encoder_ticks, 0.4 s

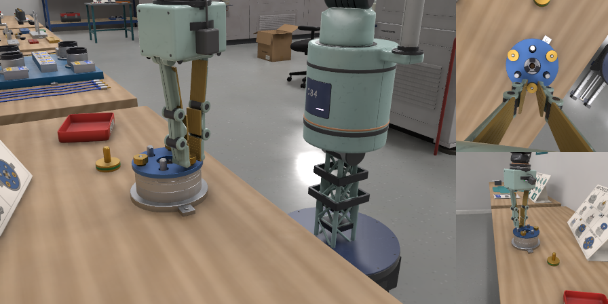R joints -31 50 82 0 48 99, 803 469 948, 0 0 -100, -93 -37 0, 23. Torso joints 163. Camera 1084 1135 1231, -44 -82 -37, -88 48 -1
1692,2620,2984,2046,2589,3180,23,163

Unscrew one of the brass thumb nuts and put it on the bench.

1692,2620,2985,2045,2587,2756,15,163
